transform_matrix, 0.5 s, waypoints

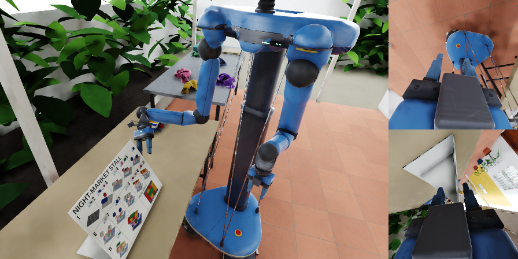R 431 -315 161, 53 64 -55, -46 76 45, 46. L 260 230 146, 0 0 -100, 0 -100 0, 50. Base. Camera 967 424 898, -65 -52 -55, -65 76 5
right matrix: -0.710 -0.463 0.531 0.431 -0.018 0.765 0.644 -0.315 -0.704 0.448 -0.551 0.161; gripper: 0.046
left matrix: 1.000 -0.001 -0.001 0.260 -0.001 -1.000 0.003 0.230 -0.001 -0.003 -1.000 0.146; gripper: 0.050
base: 0.000 0.000 0.000

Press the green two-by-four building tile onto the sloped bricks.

right matrix: -0.699 -0.381 0.605 0.436 0.106 0.781 0.615 -0.301 -0.707 0.494 -0.506 0.170
left matrix: 1.000 -0.001 -0.001 0.260 -0.001 -1.000 0.003 0.230 -0.001 -0.003 -1.000 0.145
